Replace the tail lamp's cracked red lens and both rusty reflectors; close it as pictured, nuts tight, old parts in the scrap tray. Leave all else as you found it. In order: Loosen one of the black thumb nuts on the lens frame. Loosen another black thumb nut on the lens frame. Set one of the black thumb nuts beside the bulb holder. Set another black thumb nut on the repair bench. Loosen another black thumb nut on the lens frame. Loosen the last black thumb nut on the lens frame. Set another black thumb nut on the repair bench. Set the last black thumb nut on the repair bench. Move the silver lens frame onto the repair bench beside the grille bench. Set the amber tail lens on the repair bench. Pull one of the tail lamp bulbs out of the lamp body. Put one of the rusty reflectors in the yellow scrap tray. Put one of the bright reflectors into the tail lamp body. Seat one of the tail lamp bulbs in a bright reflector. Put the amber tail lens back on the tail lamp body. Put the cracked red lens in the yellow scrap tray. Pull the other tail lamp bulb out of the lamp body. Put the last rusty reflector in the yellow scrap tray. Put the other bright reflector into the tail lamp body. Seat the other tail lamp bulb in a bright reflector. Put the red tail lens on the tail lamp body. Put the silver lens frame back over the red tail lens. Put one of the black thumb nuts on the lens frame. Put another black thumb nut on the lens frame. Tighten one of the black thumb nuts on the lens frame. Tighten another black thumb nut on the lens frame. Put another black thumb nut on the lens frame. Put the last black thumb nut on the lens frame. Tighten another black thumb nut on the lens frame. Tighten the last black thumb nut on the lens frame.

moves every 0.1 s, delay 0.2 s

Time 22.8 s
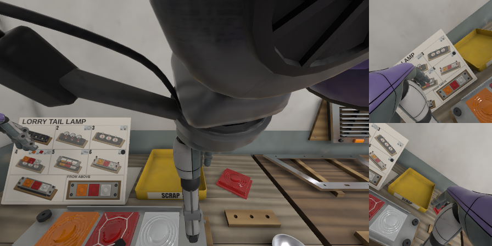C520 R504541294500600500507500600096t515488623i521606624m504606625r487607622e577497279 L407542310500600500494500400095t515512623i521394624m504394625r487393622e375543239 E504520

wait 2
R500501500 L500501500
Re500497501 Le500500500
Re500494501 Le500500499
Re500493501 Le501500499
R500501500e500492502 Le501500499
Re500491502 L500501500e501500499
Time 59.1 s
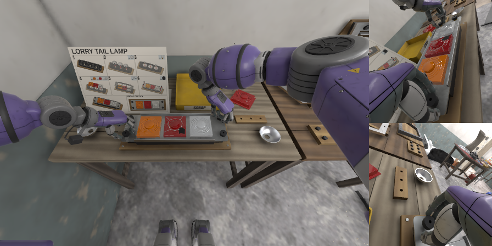C555 R539618343500600500581500441032t515523624i524570625m506570625r490540566e565540309 L441618321499600500420500440032t515477624i524429626m507430625r490459566e379532259 E500554

R500500500500537500500 L501500500500538500500e507517515
R501500500500547500500 L501500500500548499500
R500501500500554501500 L501500500500555499500
R501499501500555501500 L501498501500556500500
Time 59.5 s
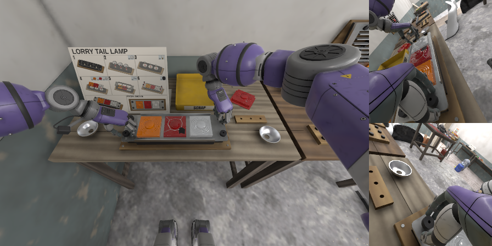C554 R539618343500600500542500409032t515523624i524570625m506570625r490540566e564543309 L441618321499600500401499486032t515477624i524429626m507430625r490459566e381538263 E500554

R501500500500556500500 L501500500500557501500e530505542
R501501500500557500500 L500501500500558501500
R501500500500558501500 L499500500500559501500e533500537
R501501499500558501500 L500501500500558501500
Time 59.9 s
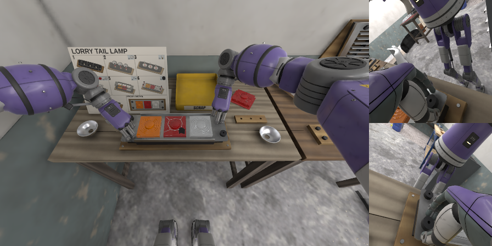C555 R539618343501600500461501408032t515523624i524570625m506570625r490540566e572547307 L441618321501600500424500565032t515477624i524429626m507430625r490459566e391542279 E500554

R500499500501557501500 L500500501501557501500e529492527
R500499500501558501500 L499500501501559502500
R500499499501554501500m500501500 L498499500501556502500e520490516
R500500499501549501500 L498500500501550501500
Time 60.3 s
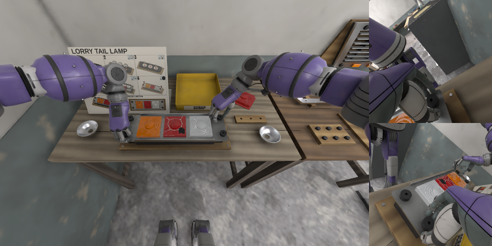C555 R539618343501600500408501460032t515523624i524570625m506570625r490540566e593547296 L441618321502600500489500599032t515477624i524429626m507430625r490459566e403542292 E500554

R499499499501540501500e519480485 L498500501501540501500
R498499498501520501500 L499500501500521501500
R499499499501506501500
L500500501
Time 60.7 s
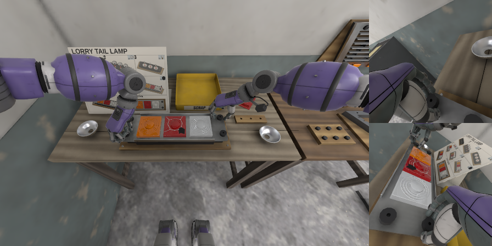C554 R539618343501600499407501535032t515523624i524570625m506571625r490540566e606541286 L441618321501600499562500579032t515477624i524429626m507430625r490459566e409539297 E500554

hold
R500500500500499500500t500505500i500495500m500495500 Lt500497500i500505500m500504500
R500500500500498500500 L500500500501499500500t500496500
R499500500500497500500t500505500i500495500m500495500 L500500500501497500500i500506500m500505501
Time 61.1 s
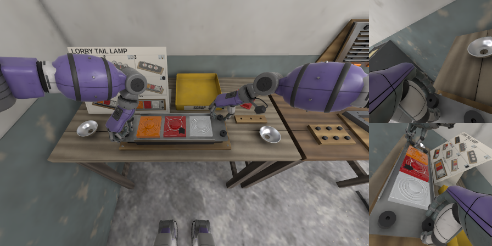C555 R539618343500600500407500537032t515523624i524570625m506571625r490540566e607540286 L441618321500600499563500577031t515477624i524429626m507430625r490459566e410538298 E500554

R499500500500495500500t500499500i500495500m500495500 L500500500500495500500t500497500i500505500m500505500
R499500500500492500500t500506498i500498499m500498499 L499500500499492500500t500497500i500504500m500505500
R499500500500486500500t501514497i499496499m500496498r500500497 L499500500500486500500t500495499i499503499m500502499e500499499
R500500500500476500500t502522493i499493497m500494496 L500500500500476500500t502486496i499506497m499505497r500500497
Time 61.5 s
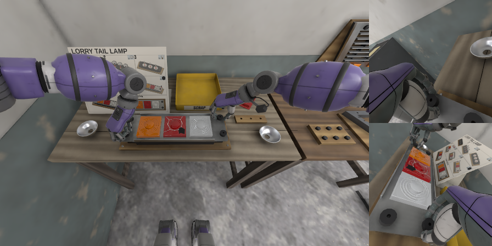C555 R539618343500600500405500531024t515525625i524564625m506564625r490540566e607541286 L441618321500600500559500581022t515473624i524436626m507436626r490459566e409539297 E500554

R499500501500460500500t502523493i499492497m499493497r500500497 L500500500500460500500t503478493i498509497m499508496
R498500501500447500500t501522493i499490497m499491497r500500497 L500501500500447500500i498510497r500500497e484507488
R498499501500442500500t500521493 L499500500500442500500t503479494i498511497m500508497r500500497
R498500500500441500500t499521493m500492497r500500497 L499500499500442500500e473503478
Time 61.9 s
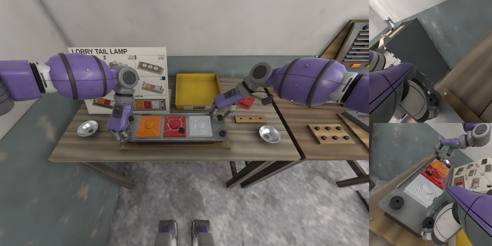C555 R539618343500600500401500486019t517529624i524563624m506562624r490540563e601545290 L441618322500600500516500599018t515471624i524437625m506438624r490459563e407540296 E500554

R498500500500440499500t498521493r500501497 L499500500500442499500r500500497
R498500501500440499500 L499500500500442499500t504479493r500499497e468499467
R498500501500441499500r500501497 L499500499500442499500
R498500500500442499500 L499500499500442500500i498511496r500499497
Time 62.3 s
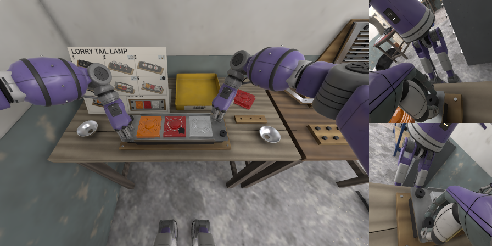C555 R539618343499600500439500421018t518529624i524563625m506562624r490541559e582547303 L441618322499600500443499582018t514471624i524437625m506438624r490459560e397541287 E500554

R498499500500442499500 L499500499500443500500e473493458
R498499501500446499500t497520493r500501499 L499500499500447499500
R498500501501454499500 L500500499501455499500i498512496r500499499
R498500501501460499500 L499500499501461500500
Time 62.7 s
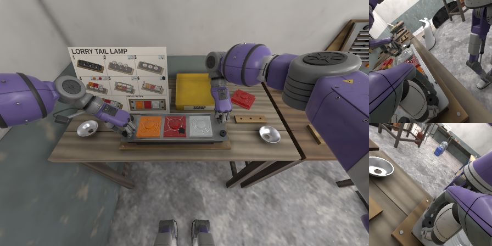C555 R539618343499600500530500405018t518530624i524563625m506562624r490542557e565546309 L441618322499600499400499499018t514470624i524437625m506437625r490458556e384540270 E500554

R498500501500464500500 L499500499501464500500
R498499501500467500500e502487502 L500500499500468500500
R498500500501468500500 L500500499500470500500
R498500500501469500500 L500500499501471500500
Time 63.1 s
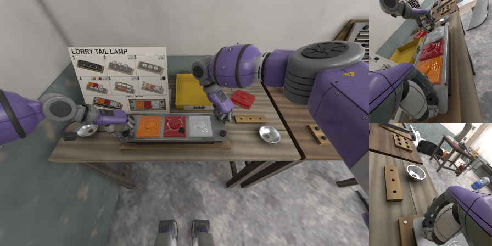C555 R539618343500600499578500437018t516530624i524563625m506563624r490543556e564542310 L440618322500600499417499444018t514470624i524437625m506437625r490457556e379538259 E500554

R499499500500469500500t498518494i498488496m500490496 L500500499501470500500
R499500500500467500500 L500500499500467501500
R498500501501464500500 L500500500500464501500
R499500500501461500500 L500500500501461501500
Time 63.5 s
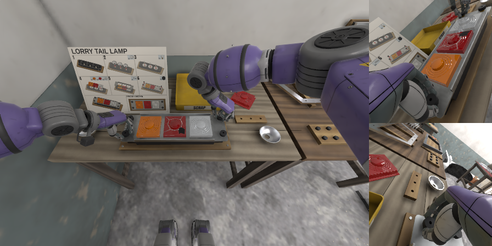C555 R539618343500600499598500479018t515530624i524563625m506564625r490543556e566537309 L441618321500600499450499413018t514470624i524437625m506437625r490457556e378538254 E500554

R499499500500453500500 L500500500501454501500e511512525
R499500501500446500500t502519494m500489496 L500500500500447500500
R499500500500443501500e536488485 L500500500500443501500
R499500500500441501500e543493480 L500500500500441501500
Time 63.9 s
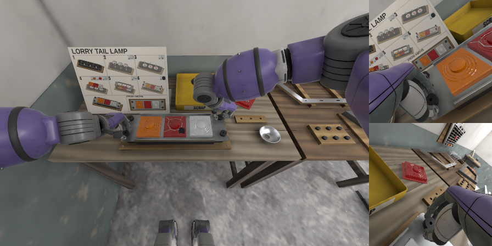C555 R539618343501600500591499541018t513530624i524562625m506564625r490543556e573532308 L441618321501600499512499401018t515470624i524437625m506437625r490457556e380543260 E500554

R499500500500442501500e548502474 L500500501500441501500
R499500500500442501500e552511467 L500500501499442501500e535520538
R499500500500444500500t504520493i498491497e548517464 L500500501499444502500e532516530
R499500500500446500500e535508469 L500500500499446502500e529503528
